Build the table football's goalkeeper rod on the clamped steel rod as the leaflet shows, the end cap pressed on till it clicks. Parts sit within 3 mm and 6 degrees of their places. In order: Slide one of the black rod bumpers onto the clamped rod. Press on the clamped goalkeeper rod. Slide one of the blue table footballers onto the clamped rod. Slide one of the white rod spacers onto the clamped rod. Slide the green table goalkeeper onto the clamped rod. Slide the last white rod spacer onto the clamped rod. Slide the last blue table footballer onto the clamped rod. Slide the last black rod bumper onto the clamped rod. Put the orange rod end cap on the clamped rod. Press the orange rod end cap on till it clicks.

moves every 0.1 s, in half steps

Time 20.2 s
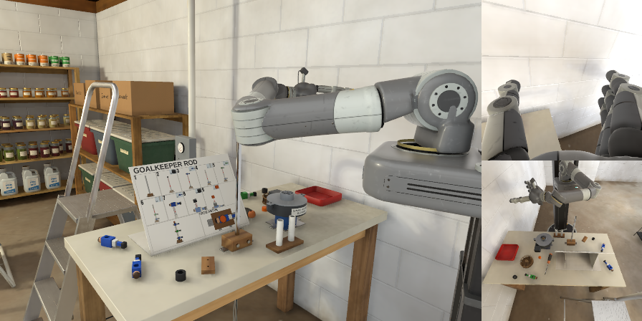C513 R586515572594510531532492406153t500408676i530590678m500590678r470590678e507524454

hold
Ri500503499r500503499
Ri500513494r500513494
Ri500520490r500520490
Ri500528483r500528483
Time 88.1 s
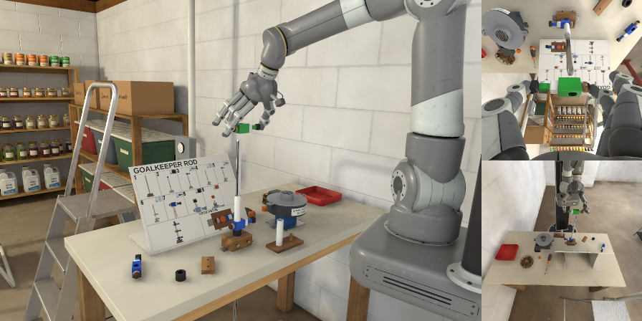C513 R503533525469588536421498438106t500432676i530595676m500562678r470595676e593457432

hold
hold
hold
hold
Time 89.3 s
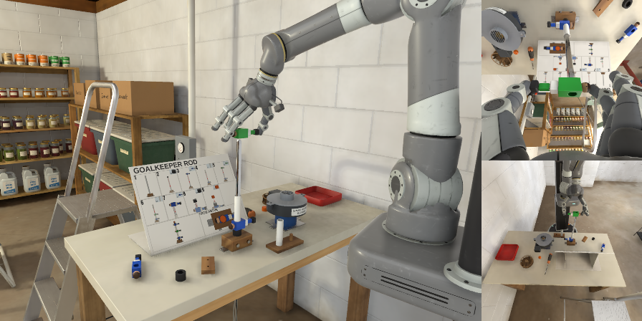C513 R503538526468588534422496437106t500432676i530595676m500562678r470595676e593457434

R500520500
R500518500
R500512500
hold
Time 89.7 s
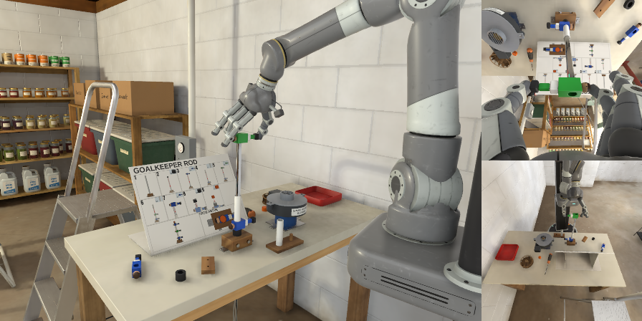C513 R503541526468588534422496437106t500432676i530595676m500562678r470595676e593457435

hold
R500518500
R500542500502500501500
R502568501504500501500
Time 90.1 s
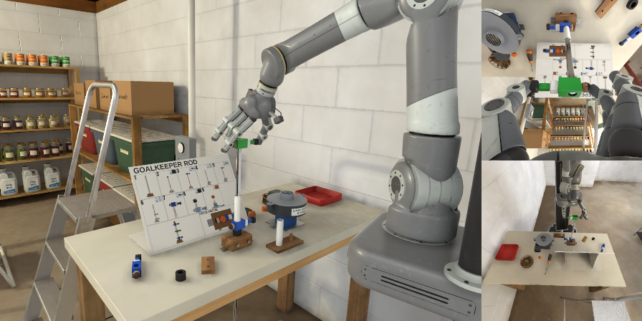C513 R503548526468588535422497437106t500432676i530595676m500562678r470595676e593457436

R503584499505500504500
R503594499506500506500
R503598499508500507500
R503598499
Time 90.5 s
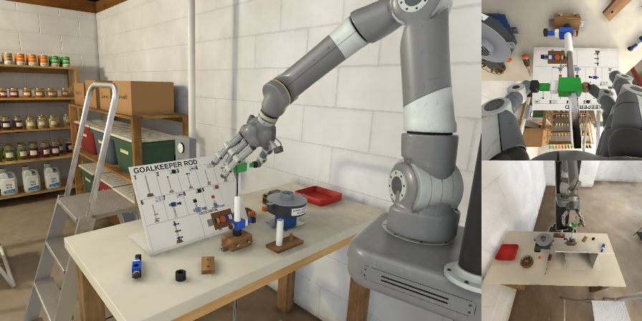C513 R503568526465585539422497437106t500432676i530595676m500562678r470595676e592458443

R502594501
R502580501
R501560498
R501540498
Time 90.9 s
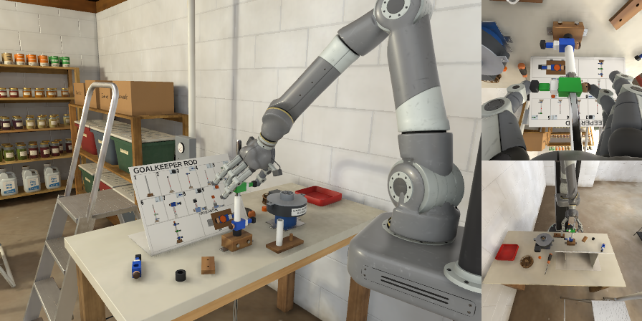C513 R503584526464585539422497437106t500432676i530595676m500562678r470595676e588460454

R502528501
R502514501
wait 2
Rt500520500m500469498r500499500
Rt500507500m500489500r500499500
Rt500499500m500501500r500501500
